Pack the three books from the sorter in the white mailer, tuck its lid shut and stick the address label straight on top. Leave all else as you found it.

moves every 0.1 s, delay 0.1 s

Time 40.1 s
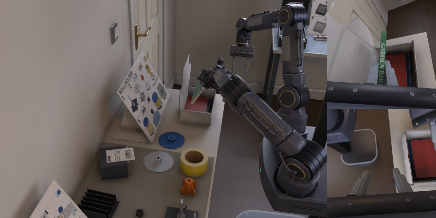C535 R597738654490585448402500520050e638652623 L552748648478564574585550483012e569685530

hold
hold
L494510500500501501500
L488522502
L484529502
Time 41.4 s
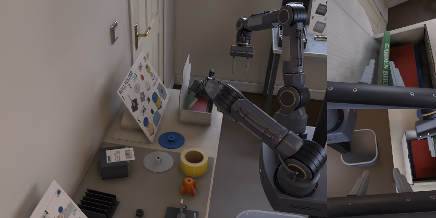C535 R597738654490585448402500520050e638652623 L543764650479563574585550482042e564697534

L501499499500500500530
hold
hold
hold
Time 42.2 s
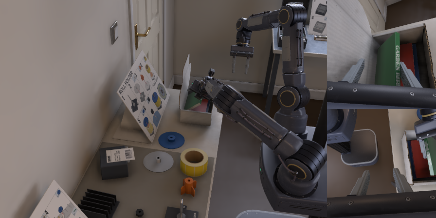C535 R597738654490585448402500520050e638652623 L544766649481570569588543481072e563700535

L507514496489497489500
L507513496489497490500
L507512496489497490500
L507512495489497490500
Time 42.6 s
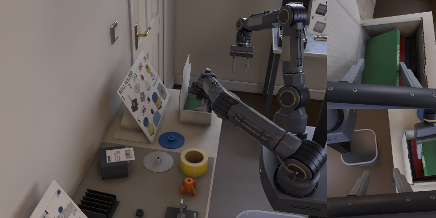C535 R597738654490585448402500520050e638652623 L547773648491582556595525479072e564707539

L506511495489497491500
L504506497
L502501498498499499500
hold
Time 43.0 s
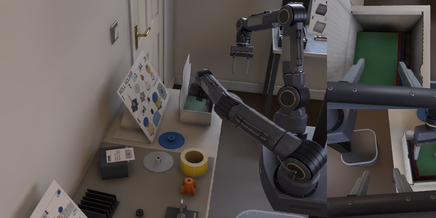C535 R597738654490585448402500520050e638652623 L549776647497588547597514480072e567711544

L501499499500500500500
hold
R500499498500500500480 L500496499501500500460
R497499495 L501483500503498500460
R493499491500500501500 L501469499506496500460
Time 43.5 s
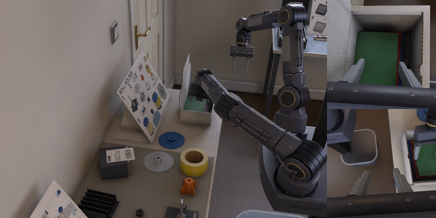C535 R596738653490585448402500520050e638652623 L549773647496587548597514481072e567709543

R489500487 L500460491507496499500e490476479
R486500484499500501500 L497458479507497499471e484473467
R483500481 L494469462507497498500
R480500479 L493481447508497498500
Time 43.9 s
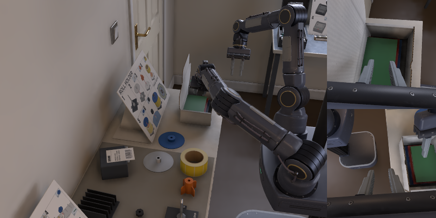C535 R590738647489584447402500520030e638652622 L547757639495582557598515488032e560696528

R479499478500500501500 L492490440508498498500
R479499478 L492491439507499498500
R479500478499500501500 L492491439507499498500e489489434
R480500478499500501500 L492492440507499498500e493494434
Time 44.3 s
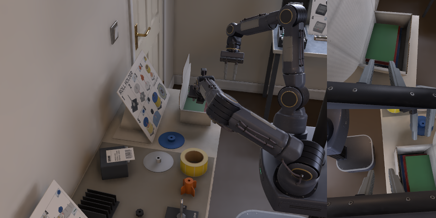C535 R581738637488583446402499520030e637652621 L544753613494575566599514493030e554687499

R479500478499499502500 L492492439506499498500e497498433
R479500478 L492491438506500498500
R478501477499500501500 L492492438505500498500
R479501478 L491492439504501498500
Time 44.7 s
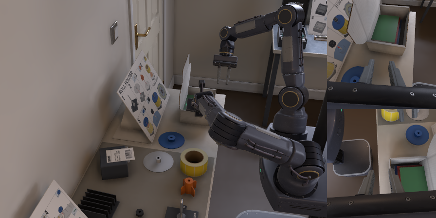C535 R571739628487583445402498519030e635652622 L540750586495569572599512495030e555687470

R479500478499500501500 L490492437
R479500477 L490492437501502499500
R479500478499500502500 L491492439500502499500e520522445
R479500479 L491493439499502498500
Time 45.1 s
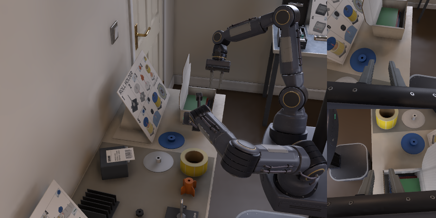C535 R561739618486582444402496519030e631653622 L536746559498568574599510494030e563694443

R479500478 L490493436497503498500
R480500479499500501500 L489492438496503499500
R480500480 L489493437496503499500
R480500480 L489493436495503499500e525508475
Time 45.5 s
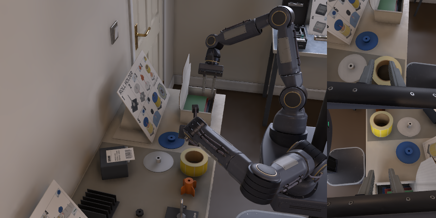C535 R552740609486581443402496518030e625654622 L531743532501571570599508490030e576698427

R483500482500500501500 L490493437495503499500e523506480
R486500485499500502500 L490493442495503499500e519503485
R489500489 L492494452496502499500
R492500492 L494496463
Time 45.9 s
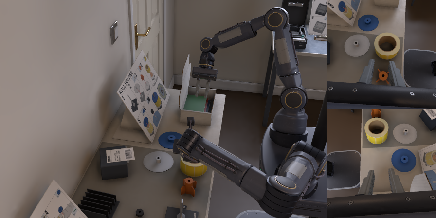C535 R545740602485580442402494518030e621655621 L527741507505576565599506486030e585699419

R496500496 L497497479499501500500
hold
L500499500
hold
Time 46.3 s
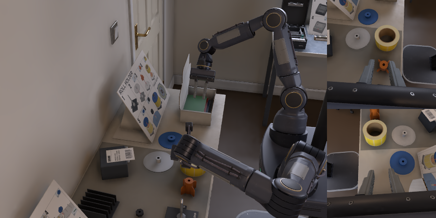C535 R544740601484580442402494519030e620655621 L526740502505577564599506485030e586699418

R501499500
hold
L501500501
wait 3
B499498500
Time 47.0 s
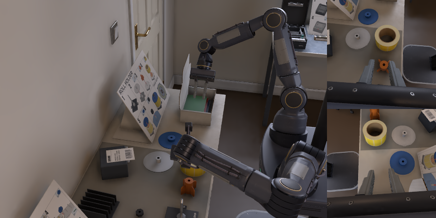C535 R544740601484580442402494519030e620655621 L526740502505577564599505485030e586699418

B498491499
L502499501 B496481498
B493470498
B491461497
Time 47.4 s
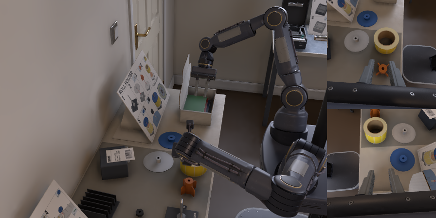C535 R547740608484580442402494519030e624655629 L529741509506577564599505485030e589699426

B489453496
B487447496
B486441496
B486438495
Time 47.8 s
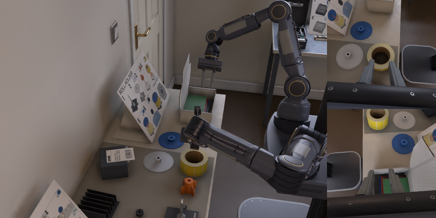C535 R557740632483580443402494520030e634655651 L538740533506577564598506483030e597699448

B485436495
B484434495
B485435495
B485438495
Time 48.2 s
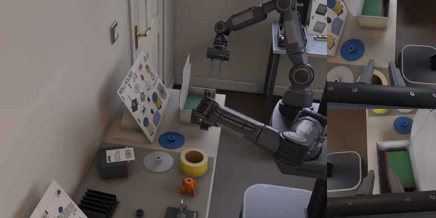C535 R570740660482580443403494522030e647655678 L550740561507577564598506482030e607699475

B486443495
B488449495
B490457496
B492464497
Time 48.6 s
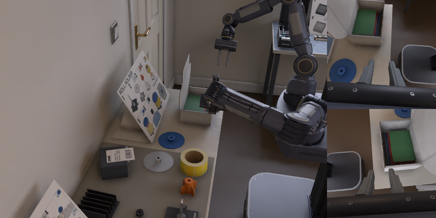C535 R581740683482580443403494523030e658655699 L559740584508577564598505481030e615699498

B494474498
B496484499
hold
hold
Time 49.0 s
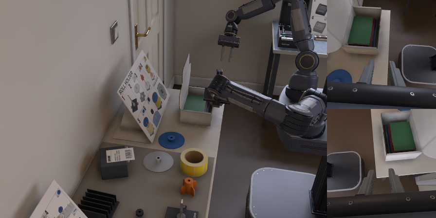C535 R585740690481580443403494523030e662655706 L562740592509577563598506480030e618699505

hold
hold
hold
hold
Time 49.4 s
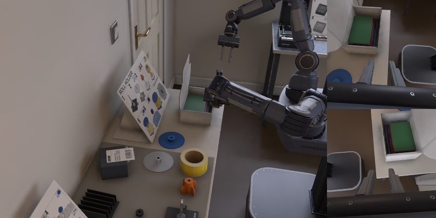C535 R585740690482580443403494523030e662655706 L562740591509577564598506480030e618699505

hold
R486501503501500499500 L486501503499500500500
R469502507 L470502507497500500500
R457504510502499498500 L458504511496500499500
R454504511502499498500 L455503511495500499500
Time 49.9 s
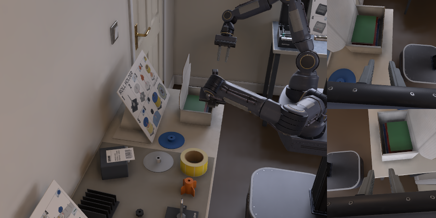C535 R575741692483581444403495523030e651660707 L553741593509578562598505480030e608701512

R452504511502499498500 L454503510495500500500e462510536
R451504511502499498500 L452503511495500500500
R450505510502500498500 L452505512495500499500
R453505507502500498500 L456505515495500500500
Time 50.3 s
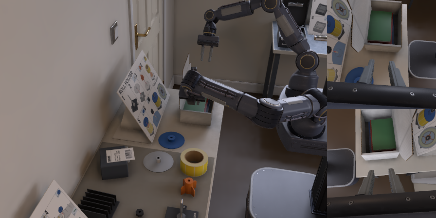C535 R553743696487584447402499521030e631674707 L532743598511582556598501479030e592705530

R466506493502500499500 L474506522496500500500
R479508479 L491507529
R488507471 L502508530
R493507472 L506507527
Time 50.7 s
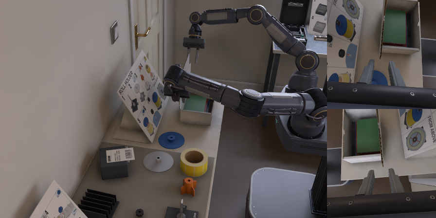C535 R540747692489585448402500521030e621682703 L522747608512585552598499479030e585706544

R497504482 L505504517
R500501494500500500500
hold
R502499500500500500470 L501499500500500501470
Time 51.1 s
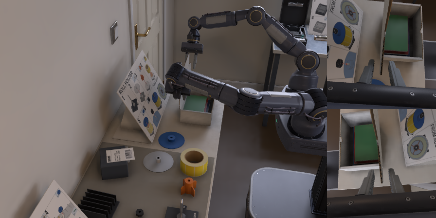C535 R538748686489585448402500521030e620682701 L523748614511585552598500479030e585707545

hold
hold
hold
hold
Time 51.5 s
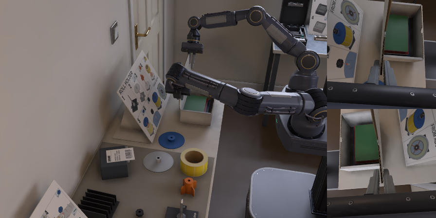C535 R538748686489585448402500521003e621682701 L523748614511585552598500479003e585706545

R501499500
hold
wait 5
R503499500500505500500 L503499499500495500500e501502494
R505499499500510500500 L505499499500490499500
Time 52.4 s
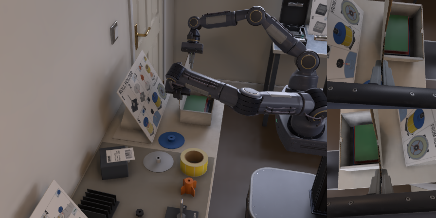C535 R538748686488585449403500524002e621681701 L523748614509585552598500482002e585706543

R507499498500514500500 L507499499500485500500
R508499498500517500500 L508499499500483500500
R508499497500518500500e516480493 L509499500500482499500
R508499497500519500500 L509499500500481499500
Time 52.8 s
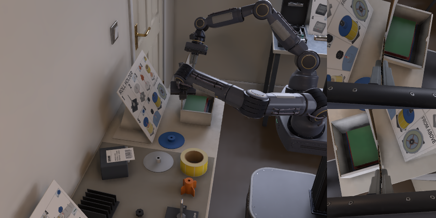C535 R541748685475585453411499546002e629672700 L526748614496585553600500506002e590702535

R507499496500519499500 L509499501500481499500
R507499496500519499500 L508499501500481500500
R507499496500519500500 L508499502499481500500
R507499495500519500500 L508499503499481499500
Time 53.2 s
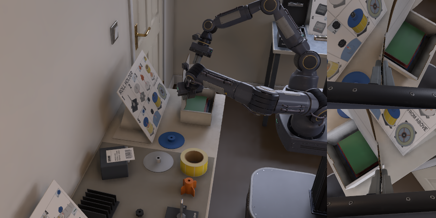C535 R544748683462585462429500570002e636664696 L529748615481584550594500535002e597693530

R506498495500519499500 L508499503499481499500e509480503
R506499494500519499500 L508499503499481499500
R505499494500519500500 L508499504500481500500
R505499494500519500500 L508499504500481500500
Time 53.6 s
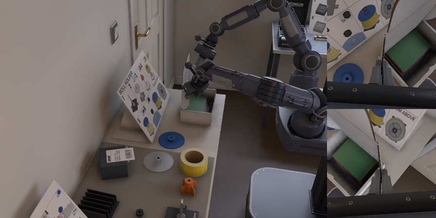C535 R546748680453585475452500588002e641658690 L532748616467584542579500561002e602683533

R504499494500518500500 L507499505499481499500
R503499494500519500500 L506499505500481499500
R504499493500519501500 L507500505500481500500
R504500492500519502500 L507500506500481501500e505484520
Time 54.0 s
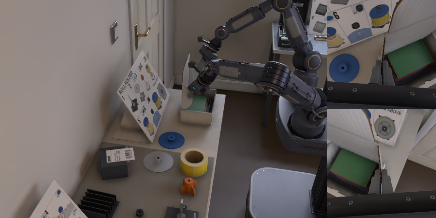C535 R547748677447584489479500598002e643654678 L534748618456584531559500581002e605673541

R504500492500519503500 L508501506501481502500e505487520
R504501492500518504500 L508501505501482503500e505487521
R505502492500518506500 L509502505502482505500e504488521
R506503492500517508500 L510503505503483507500
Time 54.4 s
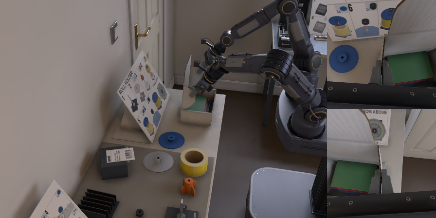C535 R549749674441581505507499600002e645653661 L537749621444581519534501594002e608667550

R508505492500515510500 L511505504504484509500
R509506493501512513500 L512507502505487511500
R511509495502507516500 L513510500505492514500
R512510497503502517500 L513512498504497516500
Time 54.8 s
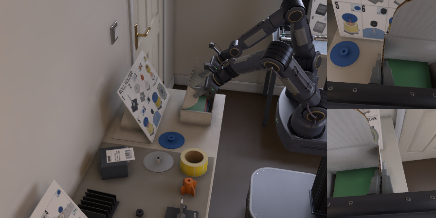C535 R552752671428567518525501597002e647655648 L542752622427567513516499599002e608664557

R513512499504501518500 L513513498504499517500
R512513499504501518500 L512514497504500517500
R511513499504500517500 L510514497504500516500
R509513499504500516500 L509514498504499515500
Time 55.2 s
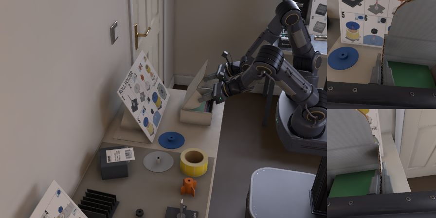C535 R557757670412543521524503597002e638661646 L547757621411543516517498599002e599672560

R507511499503501513500 L508513498503499513500
R505509499502501510500 L506510499502500510500
R503505500501500505500 L504506499501500505500
L502503500
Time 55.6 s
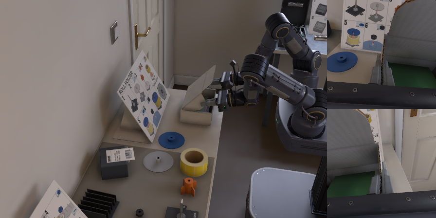C535 R559761669406527522524503597002e630671639 L549761620405527518517497598002e591683566

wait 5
R500500501
hold
hold
R500500501499501499518
hold
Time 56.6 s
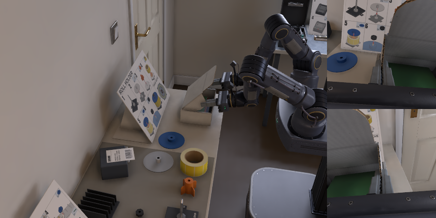C535 R559761669406527522524503597002e630671639 L549761621405527517517497598002e591683566

hold
R500500501500500499500
R500499500500500500500
R501499500
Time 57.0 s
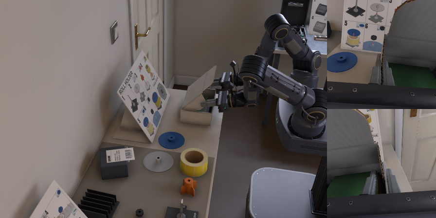C535 R559762670407528523524503597020e630671639 L549761621405527517517497598002e591683566

R510499498
R525498496
R526497496
R514498498e507501486
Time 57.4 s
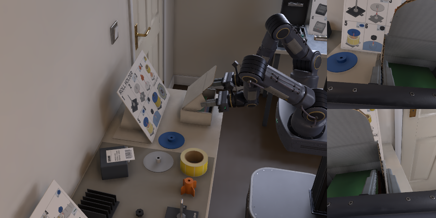C535 R565761668407528523525503597020e632669637 L549761621405527517517497598002e591683566

Re507507479
R507498505500500500480e506504485
R520493517e503496502
R524482519500499498500e514478517
